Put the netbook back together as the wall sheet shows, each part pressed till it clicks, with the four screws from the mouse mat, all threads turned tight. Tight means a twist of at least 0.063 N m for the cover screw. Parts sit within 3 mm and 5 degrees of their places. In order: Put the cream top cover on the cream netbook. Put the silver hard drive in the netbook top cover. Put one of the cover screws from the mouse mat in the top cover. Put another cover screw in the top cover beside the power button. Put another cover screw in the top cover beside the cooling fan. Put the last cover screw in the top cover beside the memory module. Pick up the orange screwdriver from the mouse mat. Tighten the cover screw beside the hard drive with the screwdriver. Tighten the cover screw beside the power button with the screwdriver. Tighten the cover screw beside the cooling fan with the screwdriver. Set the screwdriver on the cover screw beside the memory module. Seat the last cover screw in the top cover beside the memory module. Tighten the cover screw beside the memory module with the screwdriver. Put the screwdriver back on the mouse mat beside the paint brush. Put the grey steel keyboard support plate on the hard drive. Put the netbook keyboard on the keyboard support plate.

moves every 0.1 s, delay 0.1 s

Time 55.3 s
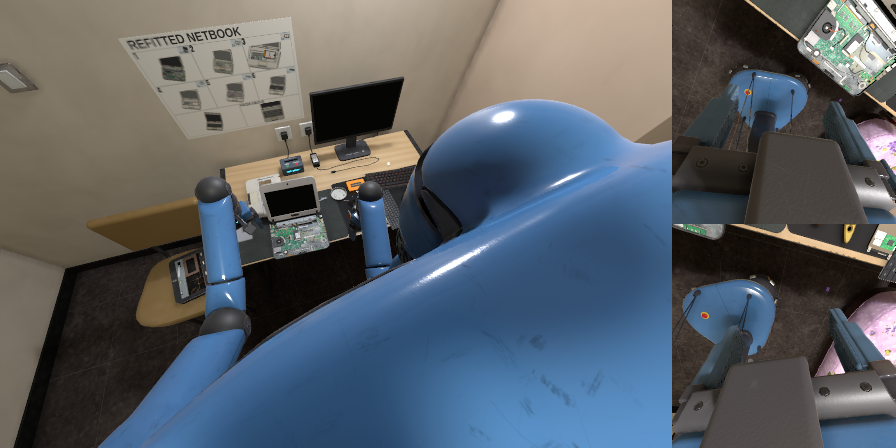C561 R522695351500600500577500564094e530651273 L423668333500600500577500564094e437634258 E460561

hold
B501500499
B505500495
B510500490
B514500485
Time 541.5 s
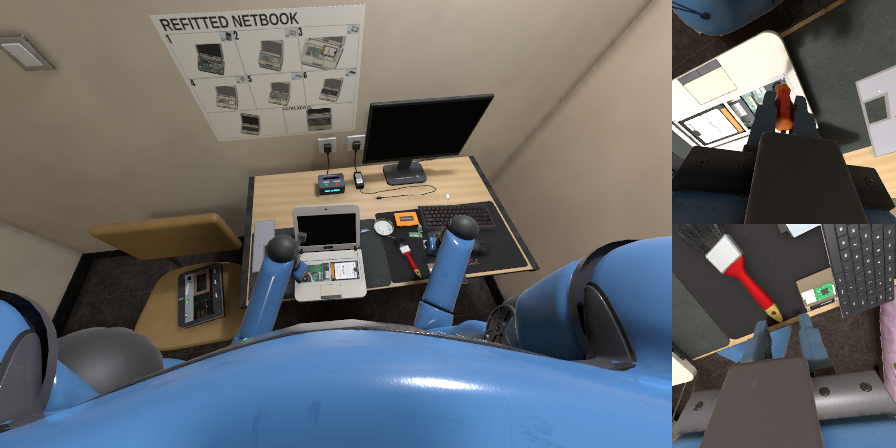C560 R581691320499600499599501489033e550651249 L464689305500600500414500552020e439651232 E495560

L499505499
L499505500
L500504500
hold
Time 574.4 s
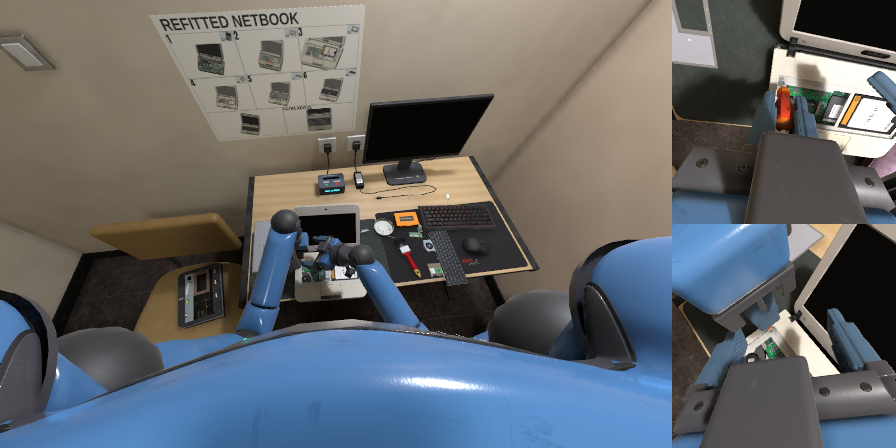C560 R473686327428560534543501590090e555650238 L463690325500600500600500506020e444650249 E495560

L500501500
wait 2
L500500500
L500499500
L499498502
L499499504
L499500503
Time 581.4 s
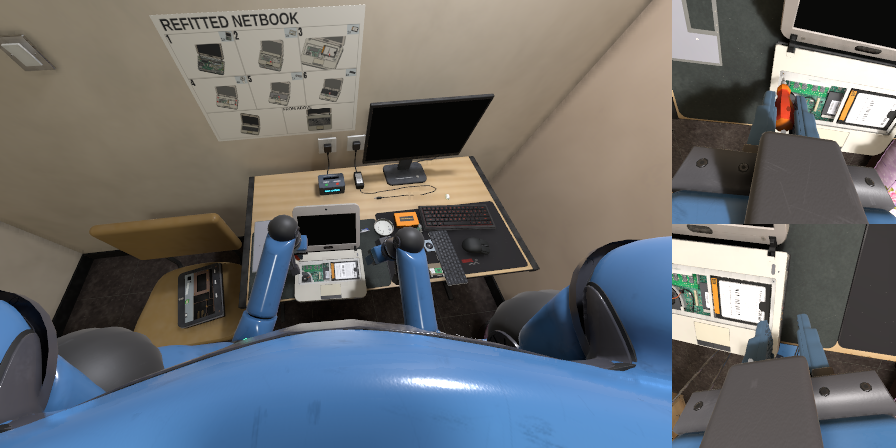C560 R531688320477596514593518531030e550650234 L463686323499600509600500506020e443651244 E495560

R541505497489524487500
R532504497492519490500
R522502498495514493500
R512500499497507496500
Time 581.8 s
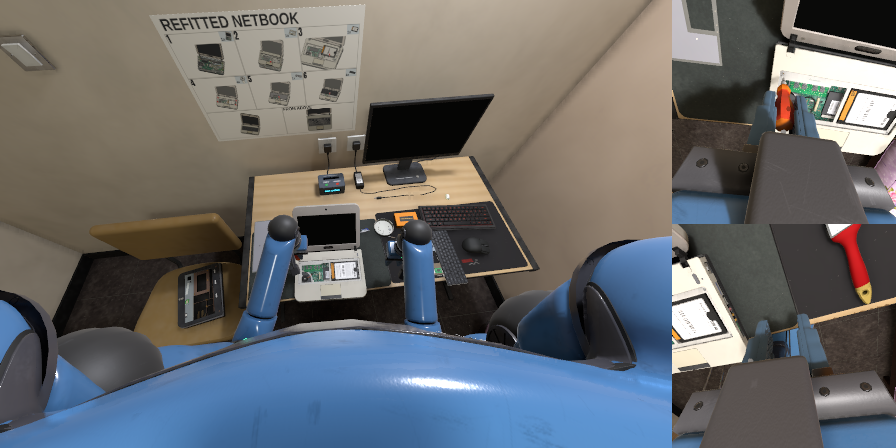C560 R548690318496600502600504496030e549651239 L463686323499600509600500506020e443651244 E495560

R504500500499502498500
hold
hold
hold
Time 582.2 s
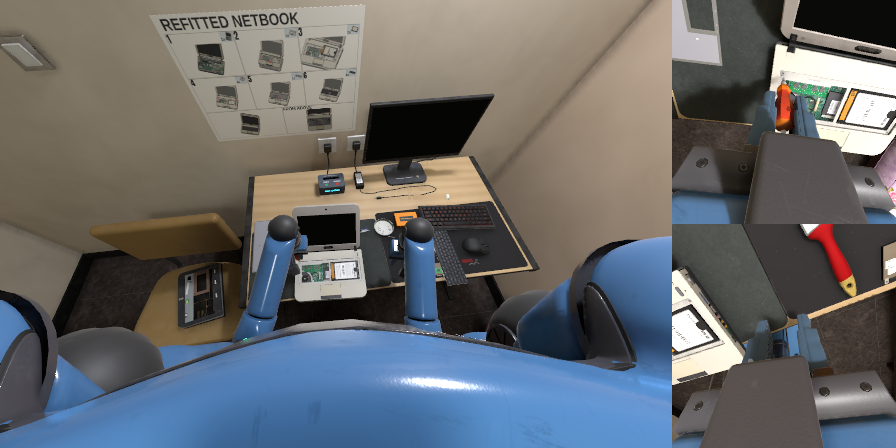C560 R551690318500600500599500489030e549651240 L463686323499600509600500506020e443651244 E495560

hold
R500500499
hold
R500499499
hold
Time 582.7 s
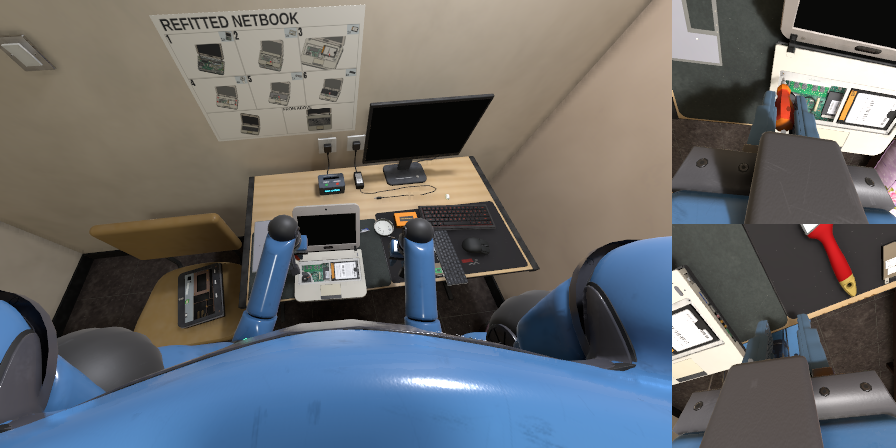C560 R551690318500600500599500489030e549651240 L463686323499600509600500506020e443651244 E495560

hold
hold
B500497500
B500490500
B499479500
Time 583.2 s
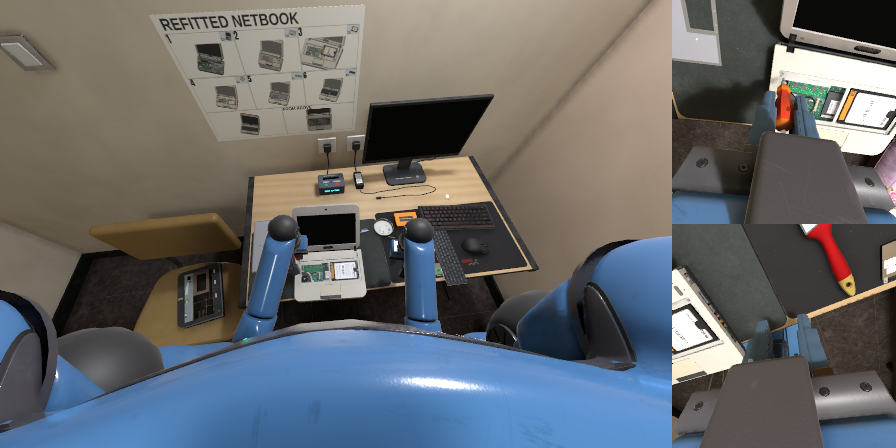C560 R551690318500600500599500489030e549651240 L463686323499600509600500506020e443651244 E495560

B498469500
B498460500
B498454500
B498450500
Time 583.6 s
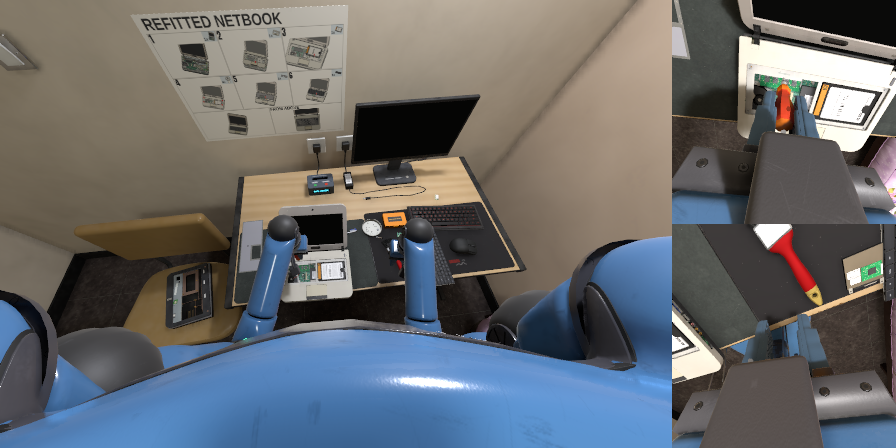C560 R551690318500600500599500489030e547651240 L463686323499600509600500506020e441651244 E495560

B498449500
B498451500
B498455500
B499461500
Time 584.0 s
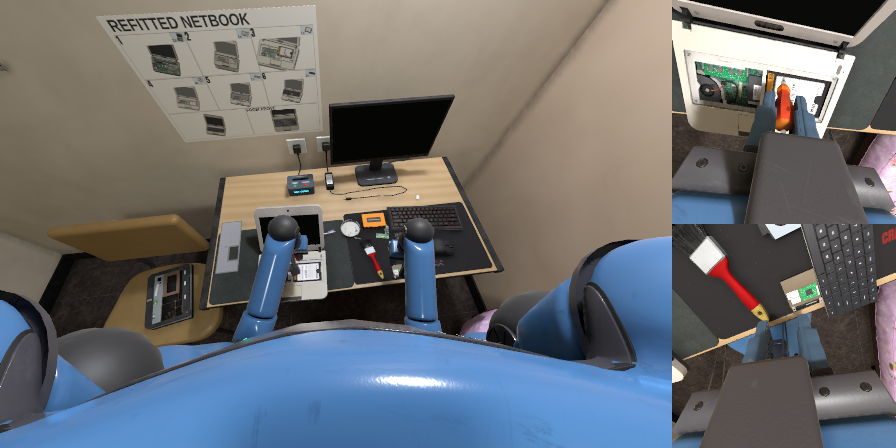C560 R551690317500600500599500489030e546651240 L463686323499600509600501506020e440651244 E495560

B499469500
B499479499
B499490500
hold
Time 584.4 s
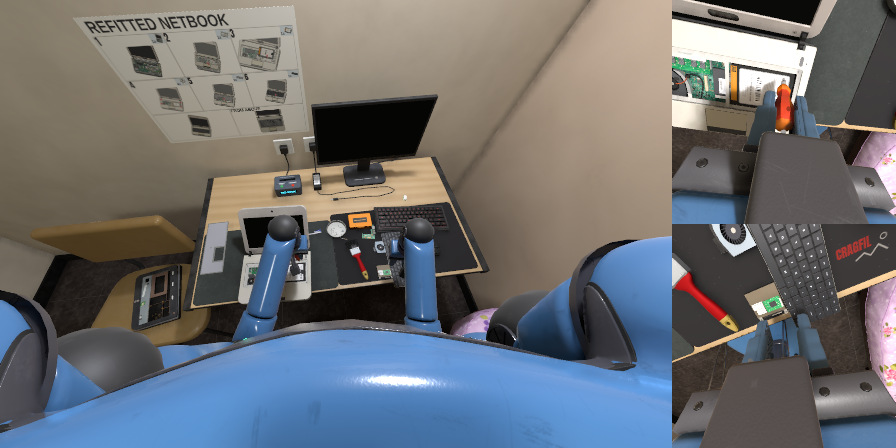C560 R550691317499600500599501489030e547651240 L462686323499600509600501506020e441651244 E495560

hold
hold
hold
hold
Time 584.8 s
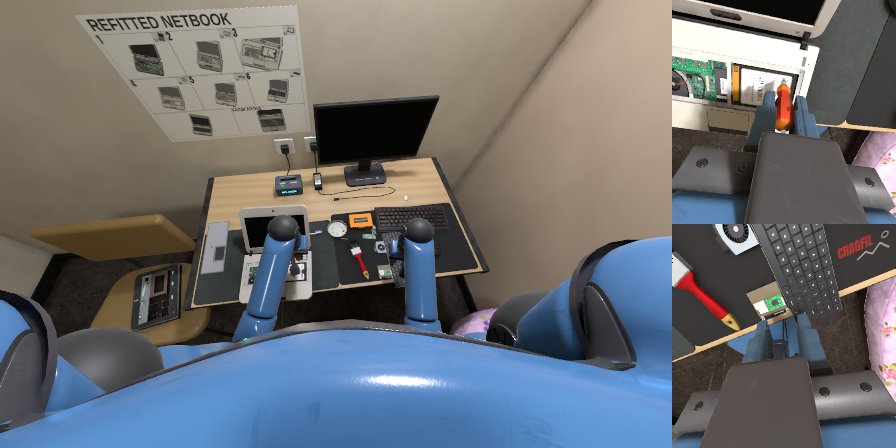C560 R551690318500600500599500489030e550651240 L463686323499600509600500506020e444651244 E495560

L489501500499500505500
L474502500498500510500
L461503501497499515500
L452504501496499519500
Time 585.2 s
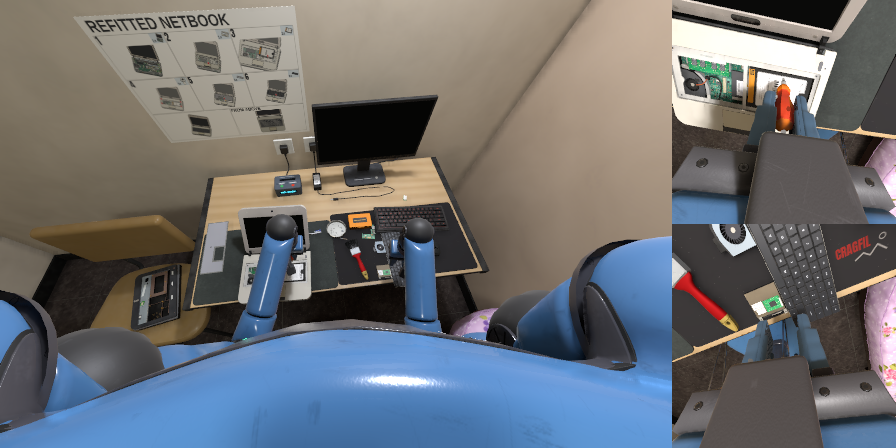C560 R551690318500600500599500489030e549651240 L455686323489599507599511506020e443651245 E495560

L449503501495499520500
L450502502495499520500
L454503501496499519500
L460504500497499517500
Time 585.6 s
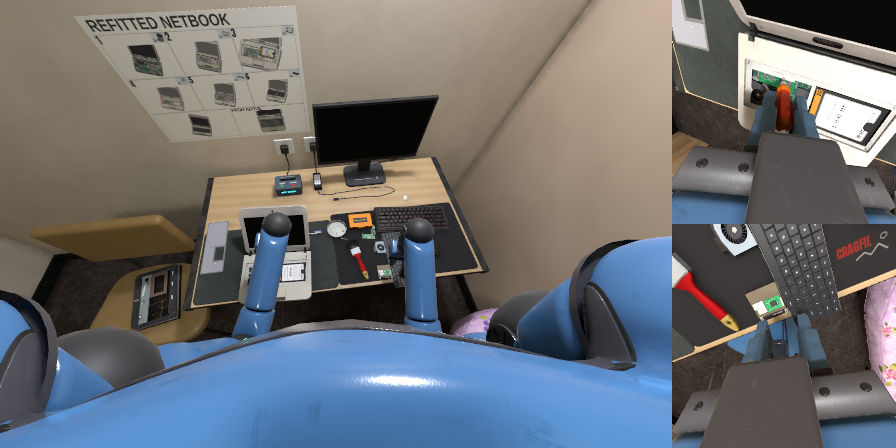C560 R551690317500600500599500489030e549651240 L433688324461592499592539506020e443651247 E495560

L474505500498500510500
L487507500
L495506500
L498504500
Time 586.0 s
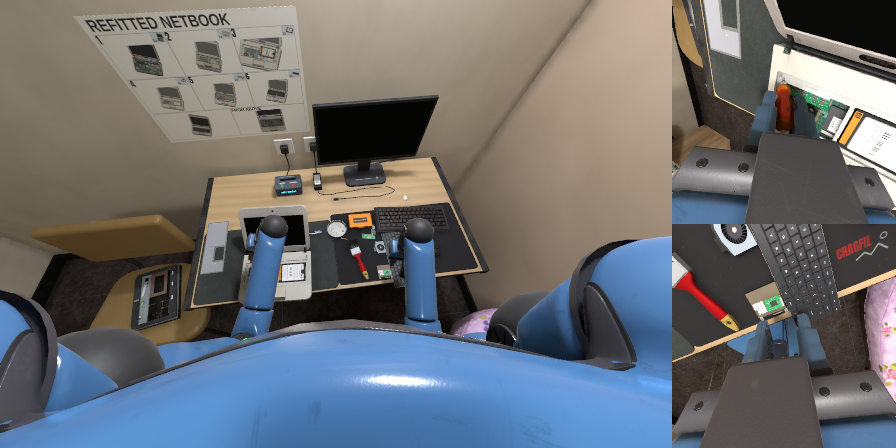C560 R551690317500600500599500489030e549651240 L424691324450587497587550505020e443651247 E495560

L499502500
hold
hold
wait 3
L499499500
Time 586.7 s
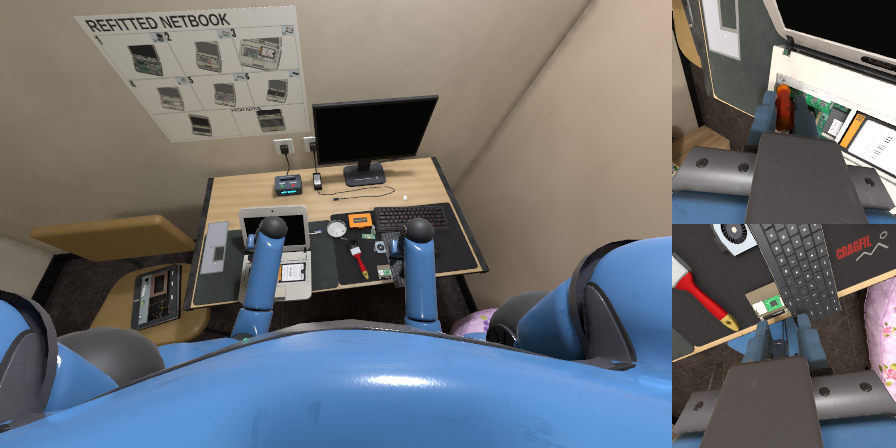C560 R551690317500600500599500489030e549651240 L423692324450587497587550505020e443651247 E495560

hold
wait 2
L499501499
L498502498
L498503499
